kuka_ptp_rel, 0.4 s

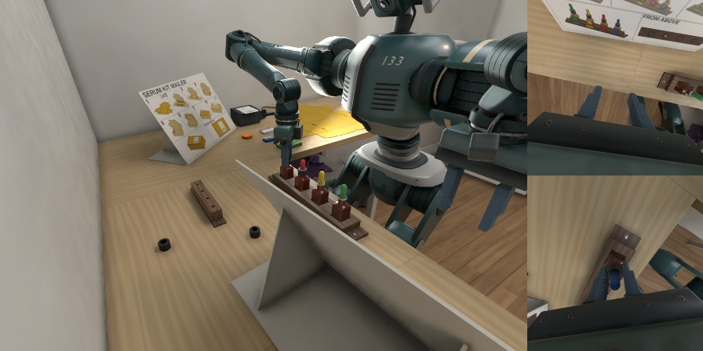R joints 108 38 -114 135 -89 71 -36, 296 -117 84, 0 0 -100, -76 -65 0, 25. L joints 93 91 -74 132 102 -104 42, 292 362 194, 1 0 -100, 0 -100 0, 47. Torso joints 363. Base. Camera 708 501 454, -41 -77 -49, -87 49 -4

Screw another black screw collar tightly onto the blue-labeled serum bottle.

R: PTP_REL {A1 0.14, A2 -0.33, A3 -0.13, A4 0.13, A5 -0.07, A6 -0.01, A7 42.77}
R: GRIP(14.8)
